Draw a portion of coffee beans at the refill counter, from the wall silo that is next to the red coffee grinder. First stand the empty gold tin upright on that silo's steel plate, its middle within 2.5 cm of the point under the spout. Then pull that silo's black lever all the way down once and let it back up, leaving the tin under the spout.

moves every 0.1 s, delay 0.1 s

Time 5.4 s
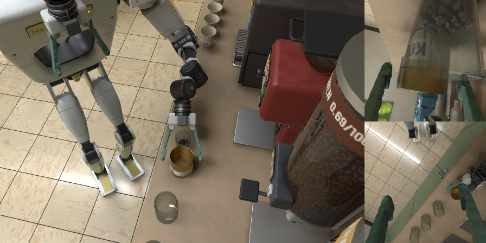C555 R432655406500600500585500553124e359575385 L499757381497555416600500497124e502741519

hold
hold
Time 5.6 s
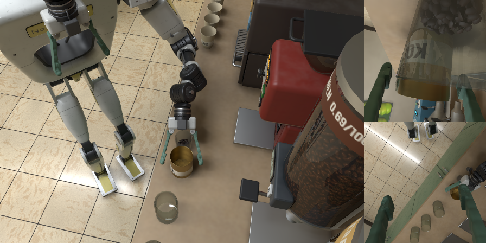C555 R432655406500600500585500553124e359575385 L498759379497555416600500497124e501741517

L501500501500500500460
L501500500500500500460
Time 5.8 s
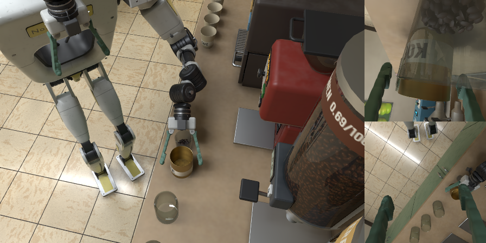C555 R432655406500600500585500553124e359575385 L498759379498555416600500497124e501741517

L500500500500500500460
hold
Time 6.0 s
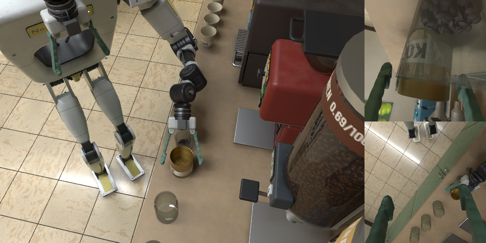C555 R432655406500600500585500553124e359575385 L499759379498555416600500497124e502741517

L500500500500500500462
hold
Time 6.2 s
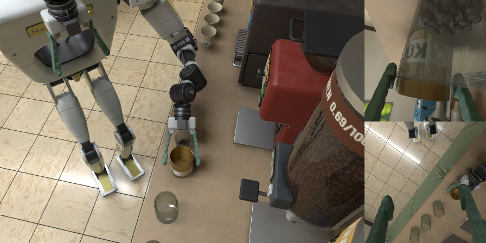C555 R432655406500600500585500553124e359575385 L498759379498555416600500497101e501741517

hold
hold
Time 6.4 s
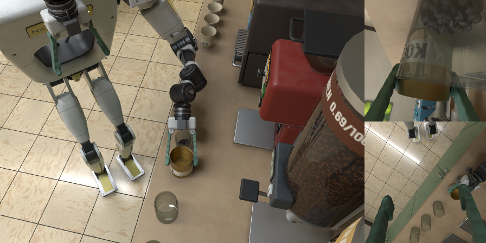C555 R432655406500600500585500553124e359575385 L498759379498555416600500497085e501741517

L500499500
L500494500
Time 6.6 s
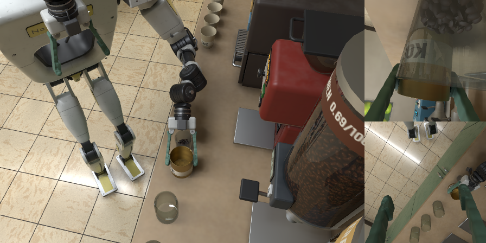C555 R432655406500600500585500553124e359575385 L498759379498555416600500497085e501741517

L500487500
L500482500
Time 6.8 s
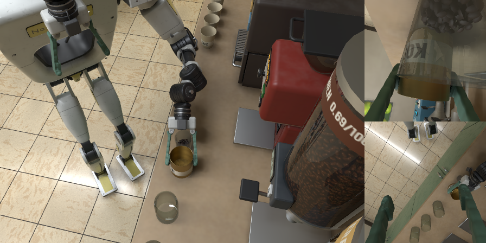C555 R432655406500600500585500553124e359575385 L498758379498554416600500497085e502741517

L500481500
L500488500
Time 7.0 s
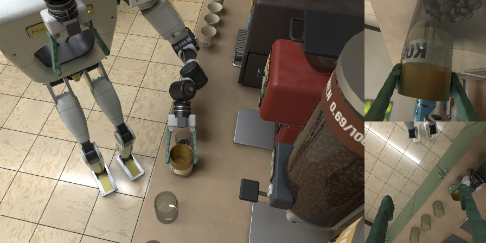C555 R432655406500600500585500553124e359575385 L498754379498554416600500497085e504740516

hold
hold
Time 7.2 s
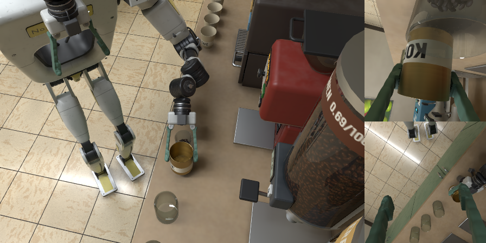C555 R432655406500600500585500553124e359575385 L498751379498555416600500497085e506739514

hold
L511497495
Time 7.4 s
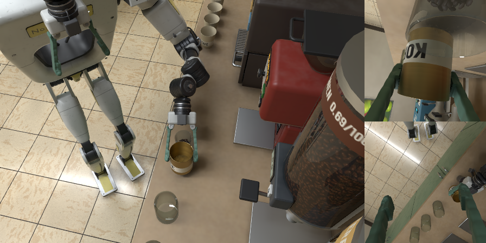C555 R432655406500600500585500553124e359575385 L498751379498555416600500497085e506739514

L523495488
L533493482
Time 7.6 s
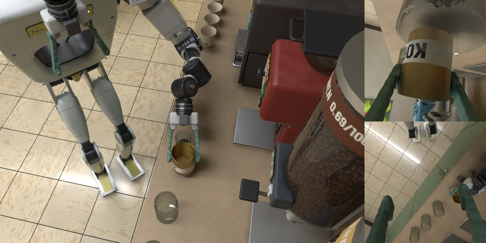C555 R432655406500600500585500553124e359575385 L502750377498554416600500497085e507739513

L539493478500498500500
L543492476500496500500
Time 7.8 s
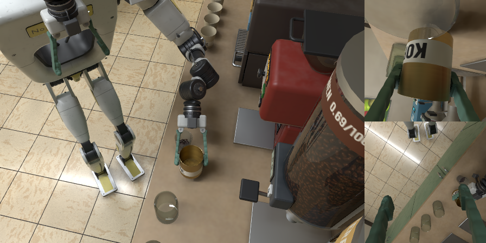C555 R432655406500600500585500553124e359575385 L509748373498554416600500497085e510737509

L545494475500494500500
L546497473500490500500
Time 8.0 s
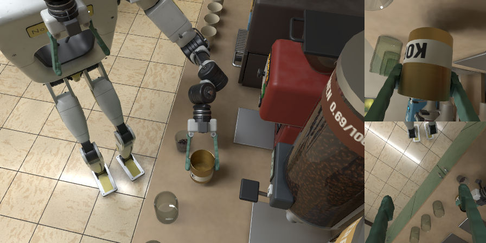C555 R432655406500600500585500553124e359575385 L519747367500554416600500501085e514734504

L545500472500487499500
L543503470500484499500
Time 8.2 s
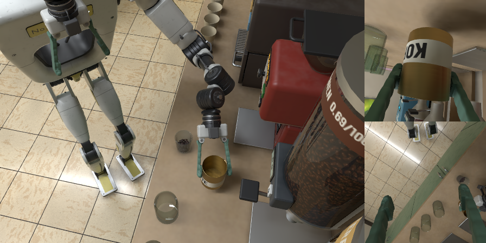C555 R432655406500600500585500553124e359575385 L529747361507554416600501508085e515732498

L543505469500483500500
L542506469500483499500
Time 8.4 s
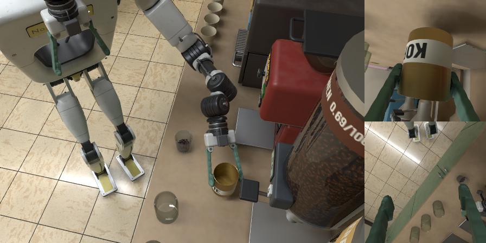C555 R432655406500600500585500553124e359575385 L538747354516555418598501520085e515732492

L542505469500484499500
L542504469500485499500
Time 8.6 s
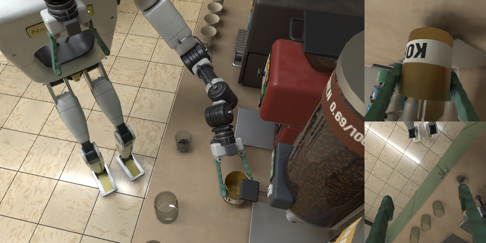C555 R432655406500600500585500553124e359575385 L548749347526555420595500531085e514730485

L542503469500486500500
L542503469500487500500
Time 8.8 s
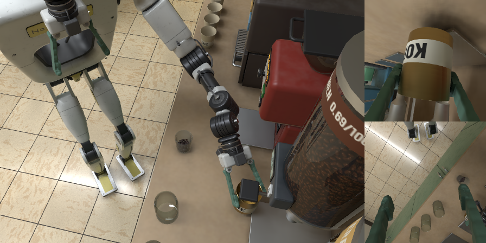C555 R432655406500600500585500553124e359575385 L557749340534555424591500541085e513728477

L541503469500487499500
L537504472500489499500
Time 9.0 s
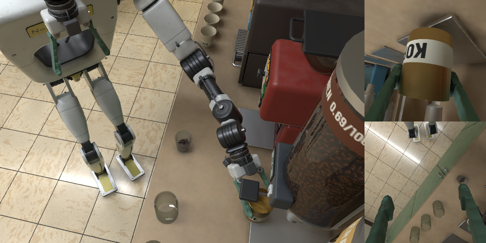C555 R432655406500600500585500553124e359575385 L566750333541555427587501549085e514723468

L533504476500491499500
L528504480500493500500
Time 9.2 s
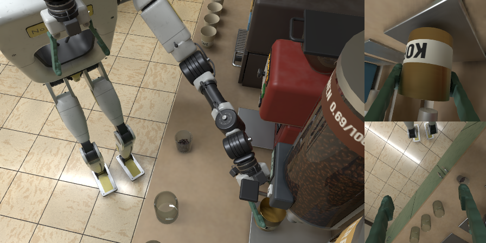C555 R432655406500600500585500553124e359575385 L574751327546555430583500555085e513716458

L523505484500495500500
L515508489
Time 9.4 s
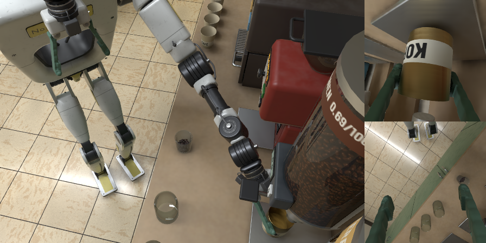C555 R432655406500600500585500553124e359575385 L580752323550554432581500559085e512709450

L508510494
L503510497
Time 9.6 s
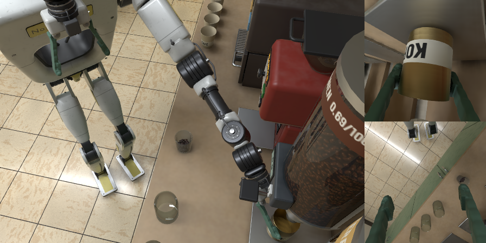C555 R432655406500600500585500553124e359575385 L583754321550554433580500560085e511703444

L501507499500500500533
L500504500
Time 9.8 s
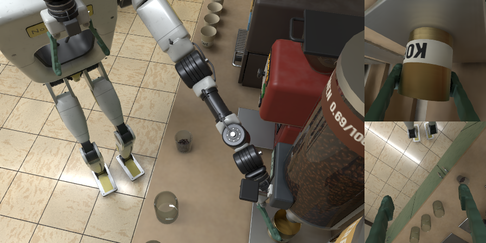C555 R432655406500600500585500553124e359575385 L584756320550554433580500560085e510700441

hold
hold
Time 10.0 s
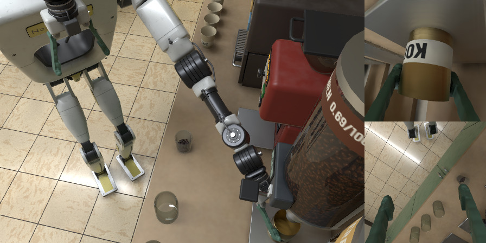C555 R432655406500600500585500553124e359575385 L584756320550554433580500560089e509699440

L500500500
hold
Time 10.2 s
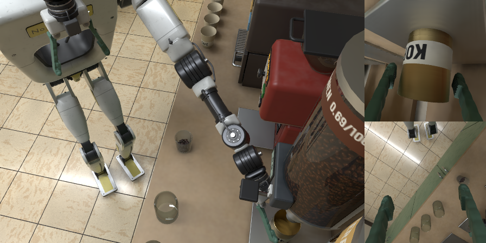C555 R432655406500600500585500553124e359575385 L584756320550554433580500560115e509699440

hold
hold
L496498505
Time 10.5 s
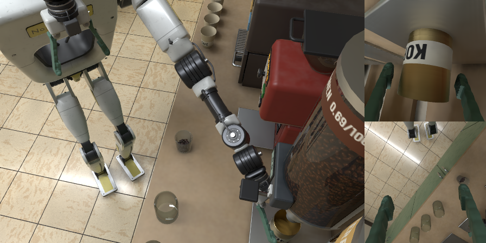C555 R432655406500600500585500553124e359575385 L584756320550554433580500560118e509699440

L492495510
L490495514
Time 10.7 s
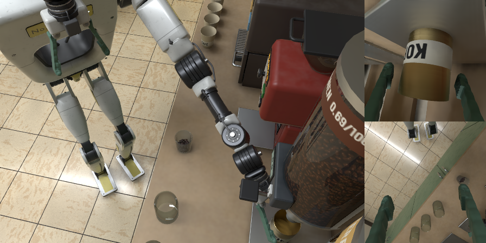C555 R432655406500600500585500553124e359575385 L583756321551554433580500560118e510702442

L488491515
L483488518e506525530
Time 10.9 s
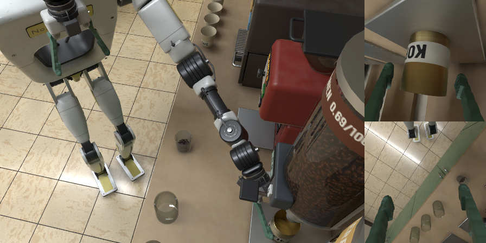C555 R432655406500600500585500553124e359575385 L581755324551554433580500560118e511708448

L481484520e506523531
L478480522500500500460e504521530
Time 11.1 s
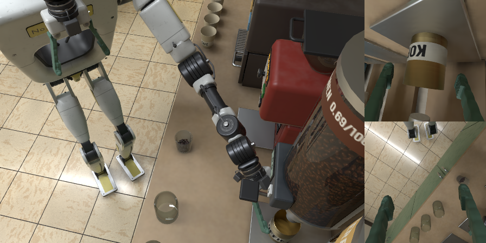C555 R432655406500600500585500553124e359575385 L577752328551554433580500560118e512714455

L475474525500500500460
L471468526500500500460
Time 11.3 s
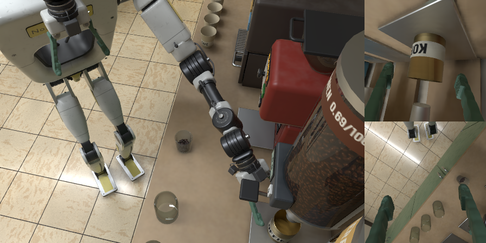C555 R432655406500600500585500553124e359575385 L573748333551554433580500560118e513719462

L469465524
L470463522500500500460
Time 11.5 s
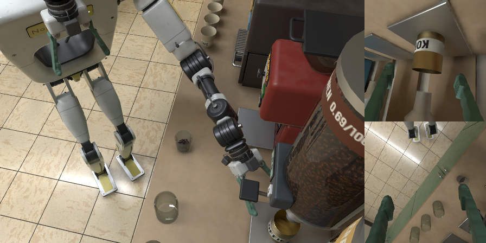C555 R432655406500600500585500553124e359575385 L566741339550554433580500560110e513723468

L470462520500500500460
L470460517500500500460
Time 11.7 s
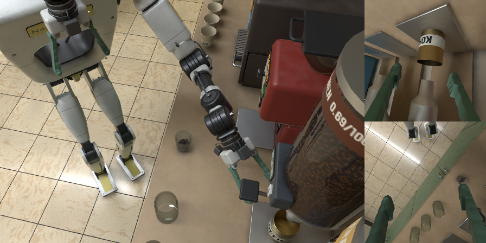C555 R432655406500600500585500553124e359575385 L560733344551554433580500560083e513726471

L470458514500500500460
L471457511501500500460
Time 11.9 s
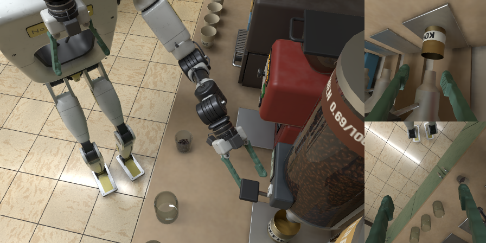C555 R432655406500600500585500553124e359575385 L553724348551554433580500560055e511727472

L474456506501500500460
L480456498
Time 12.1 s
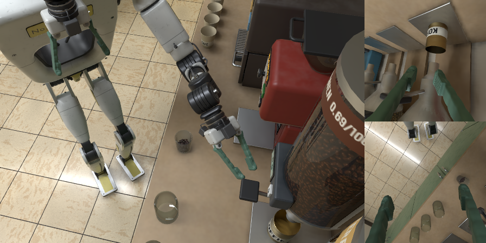C555 R432655406500600500585500553124e359575385 L547715351551554433580500560026e509728470

L487461490
L495467481
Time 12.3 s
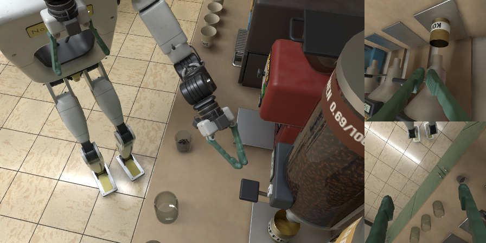C555 R432655406500600500585500553124e360575385 L542705352550554433580500560000e507726465

L503475472
L508483468
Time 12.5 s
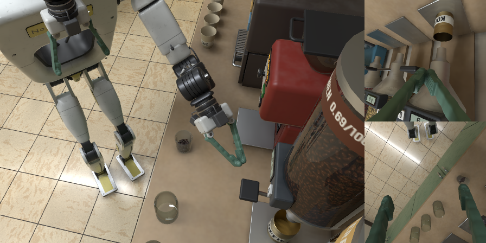C555 R432655406500600500585500553124e360575385 L541698348550554433580500560000e506722458

L511491468
L510498471
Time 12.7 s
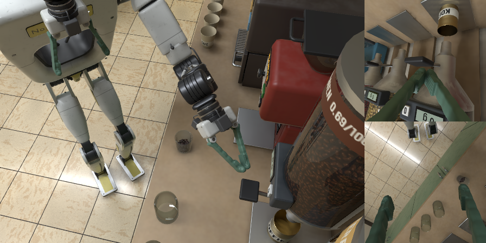C555 R432655406500600500585500553124e359575385 L542694341551555433580500560000e507716452

L507501476499500500500
L504502484
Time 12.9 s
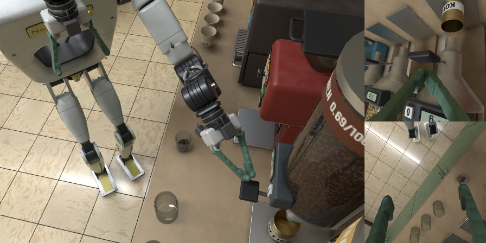C555 R432655406500600500585500553124e359575385 L544693334551555433580499560000e508711449

L502501493
hold
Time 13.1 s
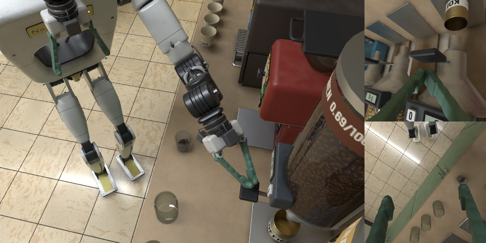C555 R432655406500600500585500553124e359575385 L545694331551554433580500560000e509709447

hold
L502508501
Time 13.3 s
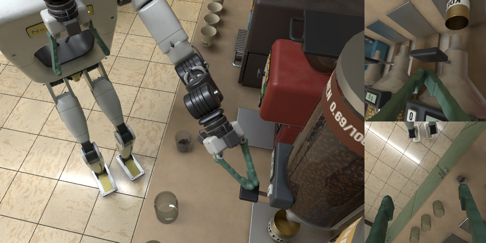C555 R432655406500600500585500553124e359575385 L546694330551554433580500560000e509709447

L503515500
L500518500
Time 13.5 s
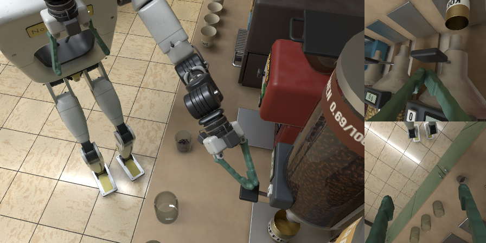C555 R432655406500600500585500553124e359575385 L546695330551554433580500560000e509710448

L498516500
L498518501
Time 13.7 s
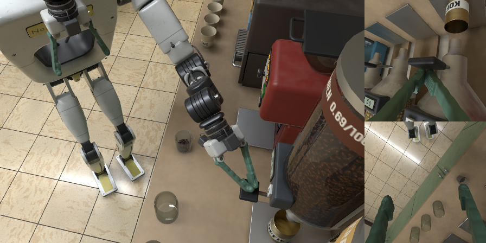C555 R432655406500600500585500553124e359575385 L546699330551554433580500560000e509711449

L498520501
L500521500
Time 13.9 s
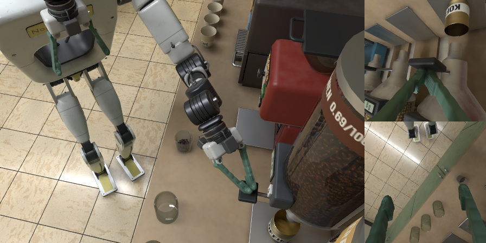C555 R432655406500600500585500553124e359575385 L545702330551554433580500560000e510712451

L502520500
L502517500
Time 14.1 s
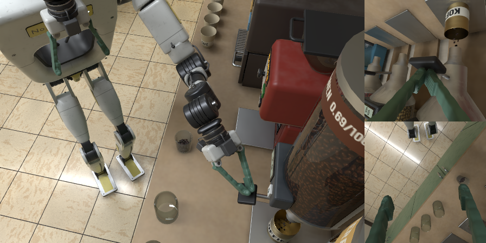C555 R432655406500600500585500553124e359575385 L545706331551554433580500560000e510714453

L502514500
L502511500
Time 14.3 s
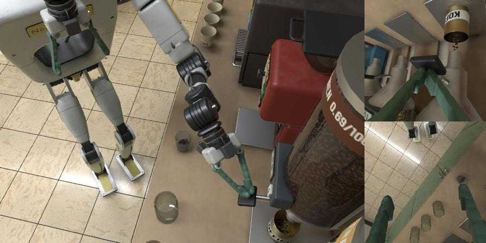C555 R432655406500600500585500553124e359575385 L546709330551553432580500560000e511715454

hold
hold
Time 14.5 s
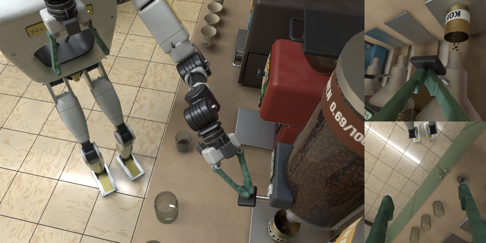C555 R431655406500600500585500553124e359575385 L546709330551553432580500560000e511715454

hold
hold
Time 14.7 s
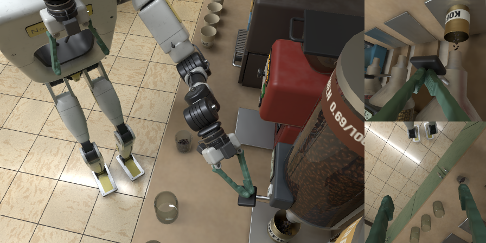C555 R431655406500600500585500553124e360575385 L546709330551553432580500560000e511715454

hold
hold
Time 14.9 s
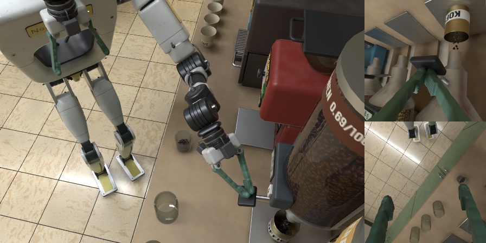C555 R431655406500600500585500553124e360575385 L546709330551553432580500560000e511715454

hold
hold
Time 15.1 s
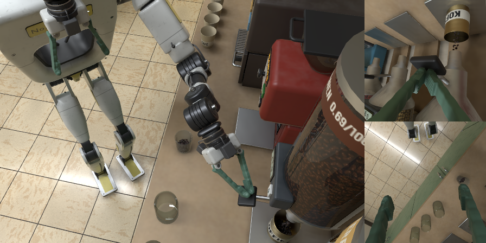C555 R431655406500600500585500553124e359575385 L546709330551553432580500560000e511715454

hold
hold
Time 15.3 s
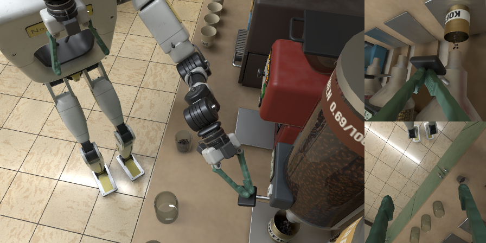C555 R431655406500600500585500553124e359575385 L546709330551553432580500560000e511715454

hold
hold
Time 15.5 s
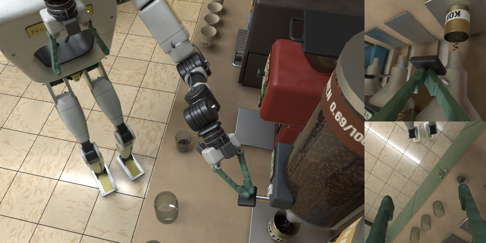C555 R431655406500600500585500553124e360575385 L546709330551553432580500560000e511715454

L501504500
L500497500
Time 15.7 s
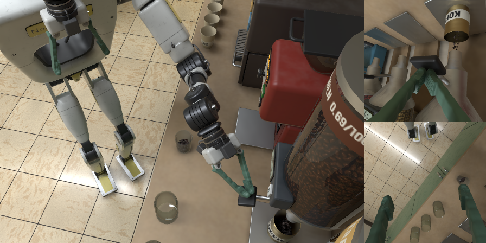C555 R431655406500600500585500553124e359575385 L546709330551553432580500560000e511715454

L500488500
L500482500
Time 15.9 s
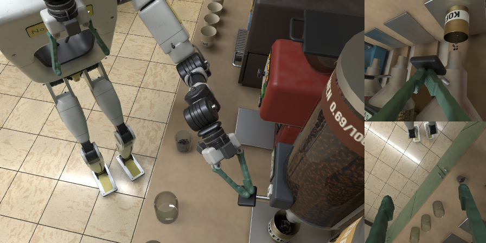C555 R432655406500600500585500553124e359575385 L545708331551554433580500560000e510715453

L502481500
L502481500
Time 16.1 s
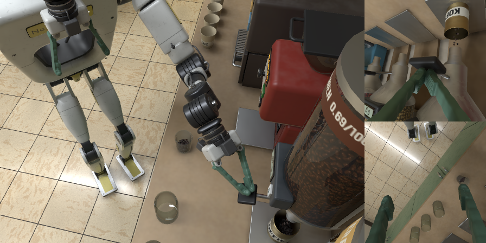C555 R432655406500600500585500553124e359575385 L545704331551554433580500560000e510713452

L500480503
L495480507500500500540
